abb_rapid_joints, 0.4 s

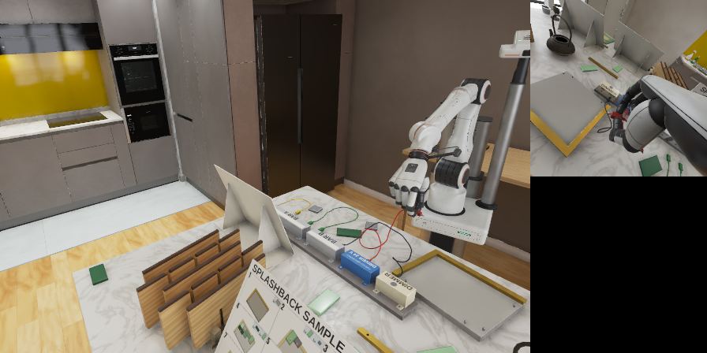R joints 13 -18 128 9 37 -23, 531 -35 197, 6 14 -99, 99 -14 4, 0, tips 25 51 154, 27 80 156, 9 64 89, -15 61 79, -31 60 72. Torso joints 491. Base. Camera 1623 164 795, -72 -57 -40, -60 80 -4
MoveAbsJ [12.7,-17.7,127.6,8.5,37.3,-23.5], vmax, fine, tool0;
g_MoveTo 0.0;
Set_thumb [25.1,50.8,154.2];
Set_index [27.3,80.0,156.4];
Set_middle [9.0,64.1,88.6];
Set_ring [-14.6,60.6,79.0];
Set_little [-31.4,59.9,71.6];
Set_torso [490.7];
Set_base [0.0,0.0,0.0];

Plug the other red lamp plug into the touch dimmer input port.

MoveAbsJ [3.2,-15.3,125.1,-22.1,35.0,21.3], vmax, fine, tool0;
Set_thumb [28.7,72.3,143.1];
Set_index [29.9,59.9,144.2];
Set_middle [9.0,63.4,88.4];
Set_ring [-14.2,60.4,79.3];
Set_little [-30.7,59.8,71.7];
